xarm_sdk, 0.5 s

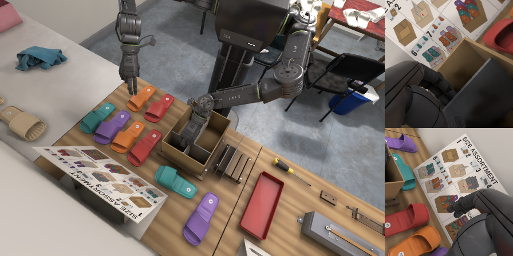R 521 -320 1087, 0 0 -100, 95 32 0, 81, tips 13 -8 104, 20 86 105, 5 87 105, -8 33 56, -18 33 50. L 589 -66 914, 10 4 -99, -95 29 -9, 22, tips 12 -22 105, 20 -56 105, 5 -56 105, -8 -34 55, -18 -33 50. Base. Camera 978 17 1690, -51 -9 -86, -35 93 11
right.set_servo_cartesian([521.4, -320.2, 1087.2, -179.9, -0.2, 108.4])
right.set_gripper_position(850)
right.move_thumb(12.8, -7.6, 104.1)
right.move_index(19.9, 86.4, 105.2)
right.move_middle(5.2, 87.1, 105.3)
right.move_ring(-8.4, 33.4, 55.6)
right.move_little(-18.3, 33.3, 50.2)
left.set_servo_cartesian([588.7, -66.2, 913.8, -175.1, 3.8, -106.7])
left.set_gripper_position(230)
left.move_thumb(12.2, -21.9, 104.6)
left.move_index(19.5, -56.2, 105.1)
left.move_middle(5.1, -56.5, 105.4)
left.move_ring(-8.0, -34.0, 54.9)
left.move_little(-18.2, -33.1, 49.8)
base.move(0.0, 0.0, 0.0)

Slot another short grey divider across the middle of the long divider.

right.set_servo_cartesian([521.3, -320.0, 1087.3, -179.9, -0.2, 108.4])
right.move_thumb(12.8, -7.8, 104.6)
right.move_index(19.9, 86.1, 105.3)
right.move_middle(5.2, 87.2, 105.3)
right.move_ring(-8.4, 33.4, 55.7)
right.move_little(-18.1, 33.4, 50.2)
left.set_servo_cartesian([579.8, -25.4, 973.0, -176.3, 3.5, -121.6])
left.move_thumb(12.3, -21.7, 104.5)
left.move_middle(4.4, -56.5, 105.4)
left.move_ring(-8.0, -34.3, 54.8)
left.move_little(-18.2, -33.0, 49.8)
base.move(0.1, -0.2, 0.0)
